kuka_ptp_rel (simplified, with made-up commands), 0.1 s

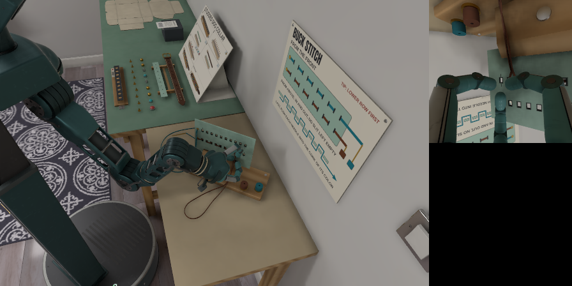R joints 75 34 112 15 -97 -90, 365 -481 144, 90 -19 -40, 39 77 51, 18, tips 0 -16 136, 15 8 137, -16 9 137. Torso joints 502. Base. Camera -194 -753 889, 56 37 -74, 59 -81 4

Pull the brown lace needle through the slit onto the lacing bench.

PTP_REL {A1 0.59, A2 0.74, A3 0.41, A4 0.16, A5 -0.89, A6 0.66}
GRIP(16.7)
